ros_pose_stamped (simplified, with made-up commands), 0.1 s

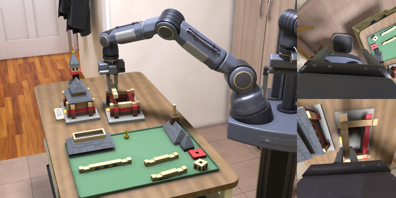R 8 -748 128, 0 1 -100, -46 89 1, 18. L 373 -58 319, 0 0 -100, 0 -100 0, 110. Base. Camera 1584 -170 838, -88 -23 -42, -25 97 -1
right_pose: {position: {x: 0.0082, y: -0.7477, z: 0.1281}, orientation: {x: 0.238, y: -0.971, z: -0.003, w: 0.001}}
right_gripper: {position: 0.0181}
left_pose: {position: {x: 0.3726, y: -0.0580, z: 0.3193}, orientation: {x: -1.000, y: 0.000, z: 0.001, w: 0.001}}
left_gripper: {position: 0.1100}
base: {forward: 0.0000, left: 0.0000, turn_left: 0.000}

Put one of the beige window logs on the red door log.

right_pose: {position: {x: 0.0045, y: -0.7487, z: 0.1091}, orientation: {x: 0.234, y: -0.972, z: -0.002, w: 0.001}}
right_gripper: {position: 0.0080}
left_pose: {position: {x: 0.3729, y: -0.0577, z: 0.3193}, orientation: {x: -1.000, y: 0.000, z: 0.000, w: 0.000}}
